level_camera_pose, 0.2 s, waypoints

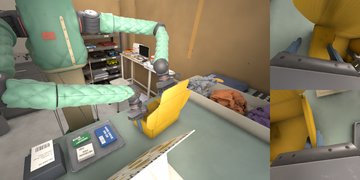R 42 540 489, 26 91 -31, -77 0 -64, 9. L 213 443 629, 29 89 -35, -77 0 -64, 88. Base. Camera 560, 0 51 86, 100 0 0
R510635372526591469423500436009 L553611407529589465423500436088 B500500500

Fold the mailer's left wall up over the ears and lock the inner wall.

R511636372526591468423500436008 L553617407529589465423500436088
